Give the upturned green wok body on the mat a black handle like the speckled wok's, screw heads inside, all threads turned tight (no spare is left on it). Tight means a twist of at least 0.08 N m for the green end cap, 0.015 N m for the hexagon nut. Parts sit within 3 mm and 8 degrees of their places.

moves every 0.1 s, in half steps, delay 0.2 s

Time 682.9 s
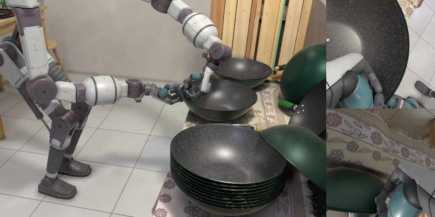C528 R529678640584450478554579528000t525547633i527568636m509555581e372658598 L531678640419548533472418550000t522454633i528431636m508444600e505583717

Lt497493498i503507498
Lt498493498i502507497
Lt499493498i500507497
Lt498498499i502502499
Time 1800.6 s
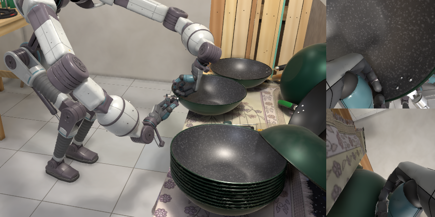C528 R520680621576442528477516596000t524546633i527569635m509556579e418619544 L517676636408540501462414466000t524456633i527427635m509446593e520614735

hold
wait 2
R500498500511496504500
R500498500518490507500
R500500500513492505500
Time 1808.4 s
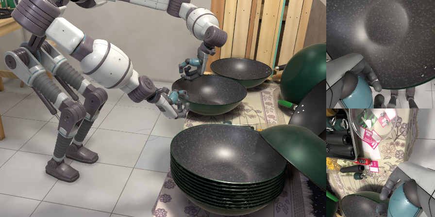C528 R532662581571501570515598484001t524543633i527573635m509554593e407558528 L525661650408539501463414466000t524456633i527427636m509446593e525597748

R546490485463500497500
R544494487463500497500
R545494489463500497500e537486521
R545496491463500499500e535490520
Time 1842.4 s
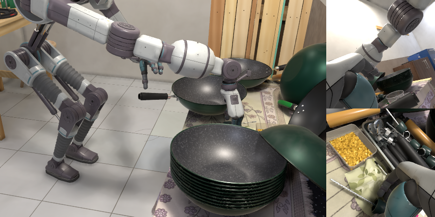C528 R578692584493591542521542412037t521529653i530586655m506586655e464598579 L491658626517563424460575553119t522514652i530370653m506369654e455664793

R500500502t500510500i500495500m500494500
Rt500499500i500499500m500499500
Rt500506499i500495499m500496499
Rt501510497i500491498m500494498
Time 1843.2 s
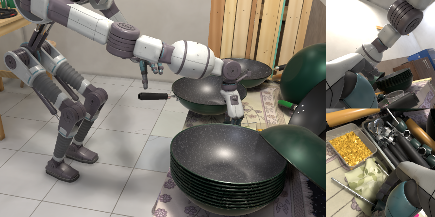C528 R578692584493590542521543412026t521533654i530580655m505579655e464598579 L491658626517563424460575553119t522514652i530370653m506369654e455664793

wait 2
Rt501519495i500487496m501492497
Rt502523493i500485495m501491496
hold
Rt502523493
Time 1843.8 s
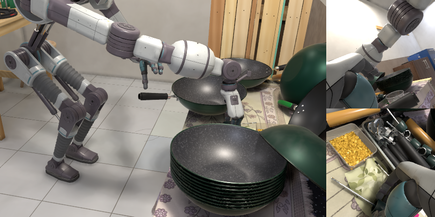C528 R578692584493590542521543412026t522533653i530579655m506579655e464598579 L491658626517563424460575553119t522514652i530370653m506369654e455664793

R500498500
R500494500
R502486498
R501480494
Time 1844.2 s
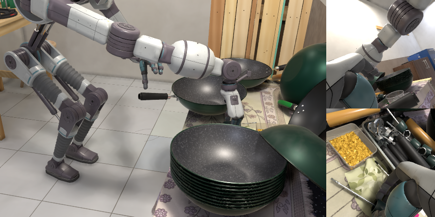C528 R578691584493590542521543412025t522533653i530579655m506579655e464598579 L491658626517563424460575553119t522514652i530370653m506369654e455664793

R502474489
R503470485
R503468483
R500470482
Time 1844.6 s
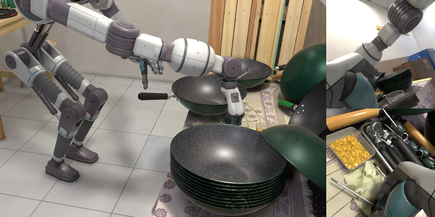C528 R579686582494590542521543412025t522533653i530579655m506579655e464595577 L491658626517563424460575553119t522514652i530370653m506369654e455664793

R502480487
R501490494
hold
R500500500
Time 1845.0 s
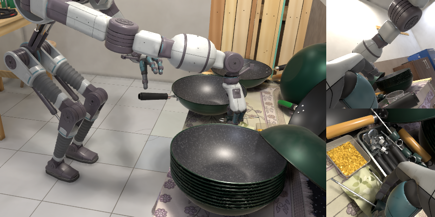C528 R579681580493590542521543412025t522533653i530579655m506579655e464593576 L491658626517563424460575553119t522514652i530370653m506369654e455664793

hold
hold
hold
hold
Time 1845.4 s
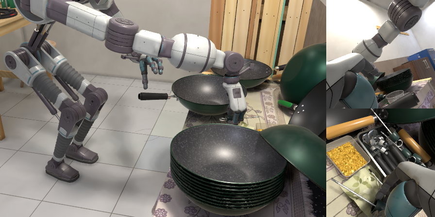C528 R579682580493590542521543412025t522533653i530579655m506579655e464593576 L491658626517563424460575553119t522514652i530370653m506369654e455664793

hold
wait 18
R502494500 L500494500e491502496
R502480500e499484504 L502482500e480496492
R500462500500500498500e497468507 L500466500e476484491
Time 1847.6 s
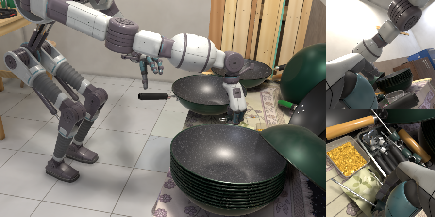C528 R579681580493590542521543412025t522533653i530579655m506579655e464592576 L491658626517563424460575553119t522514652i530370653m506369654e455664793

R500448498e496458509 L500454500e478474490
R500442500e498454511 L500446500e482470491
R500450500e498456513 L500450500e486470493
R500458500e500458512 L502456500500500498500e487468495
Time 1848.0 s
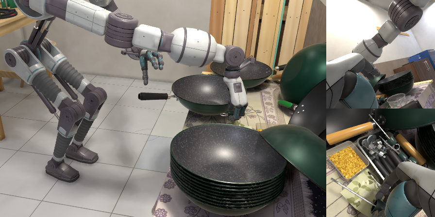C528 R579672579494591542522542412025t522533653i530579655m506579655e463584578 L491650626517563424460575553119t522514652i530370653m506369654e450659791

R500460500e500460512 L500460500e487468495
R500458500e500460512 L500460500e489468494
R500460500e500462512 L500460500e489468494
R500464500e501464514 L500460500e487468495
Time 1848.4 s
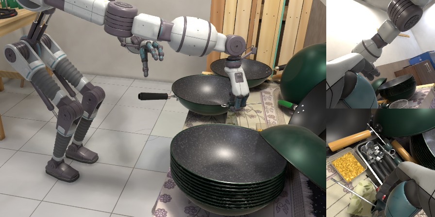C528 R579662579494591542521542412025t522533653i530579655m506579655e463575580 L491640626517562424461575553119t522514652i530370653m506369654e448652790

R500466500e501464514 L498464500e485468495
R498474500e502468518 L498472500e481470496
Re501482516 L498486500500500502500e481482496
R498502502 Le487498496
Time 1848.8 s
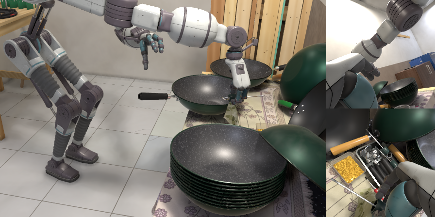C528 R579654580494591542522542412025t522533653i530579655m506579655e463567583 L491631626517562424461575553119t522514652i530370653m506369654e445645789

hold
hold
hold
hold
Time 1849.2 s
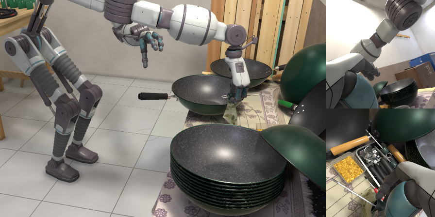C528 R579655580494591542521542412025t522533653i530579655m506579655e463567584 L491631626516563424460575553119t522514652i530370653m506369654e443645788

hold
R500498500500500502500
hold
hold
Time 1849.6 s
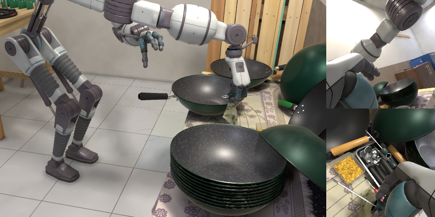C528 R579654580494590542521543412025t522533653i530579655m506579655e463567584 L491631626516563424460575553119t522514652i530370653m506369654e443645788

hold
L500500500
hold
hold
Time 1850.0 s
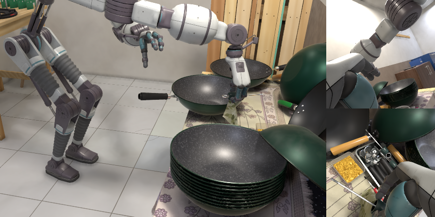C528 R579654580493590542521543412025t522533653i530579655m506579655e463567585 L491631626516563424460575553119t522514652i530370653m506369654e443645788

hold
hold
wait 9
R494500499 L500502500t500495501i500502501m500501500
R464500493502500502500 L500512500t500492501i500507501m500504500
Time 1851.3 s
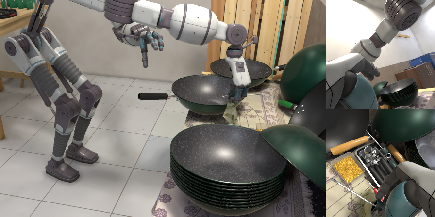C528 R579654580493590542521543412025t522533653i530579655m506579655e463567585 L491631626516563424460575553119t522514652i530370653m506369654e443645788

R432500485505498503500 L500522500t500489501i500511501m500507500
R414498478505496505500 L500526500t499489500i500511500m500510500
R413498481505496507500 L500526500t499489500m500511500
R413498483507498507500 L502526502t500489500i500505499m500511500
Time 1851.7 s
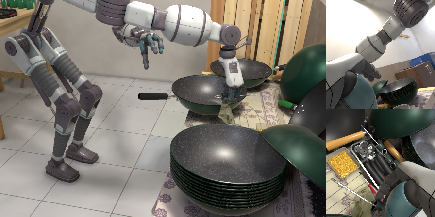C528 R567654577491590544521544413025t522533653i530579655m506579655e453565568 L491635626516563424460575553103t522503653i530382656m506376654e442645789

R413498485507498507500 L502528502t500489500i500507500m500511500
R413498483506496509500 L500526500t500489500i500510500m500511500
R413500483506496509500 L500526500t500489500i500511500m500511500
R413500483507498507500 L502528502t500489500i500511500m500511500
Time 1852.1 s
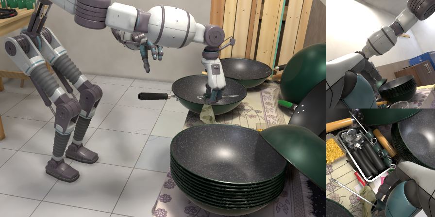C528 R546653574486587547521549415025t522533653i530579655m506579655e438564553 L491641626516563424460575553075t521488653i530392655m506392654e440646790

R412500487507498507500 L500528502i500511500m500511500
R413500491506496509500 L500528500t500498500i500505500m500505500
R413500495506496509500 L500526500t500499500i500505500m500505500
R413500501505496507500 L502526502t500501500i500501500m500501500
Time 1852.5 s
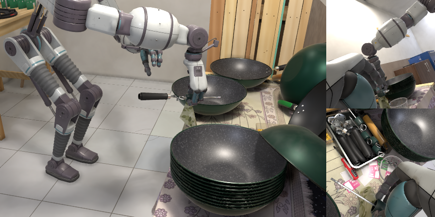C528 R529653572482585549521552417025t522533653i530579655m506579655e424563542 L491646627516563424460575553056t521479653i530403655m506403654e438646790

R411502505507496507500 L502526500t500496500i500504500m500502500
R411502505508496509500e441492469 L502526498t500499500i500501500m500501500
R411502505506498509500 L501526496t500498500i500502500
R412502507505498507500 L503526495500498500500t500501500i501500500
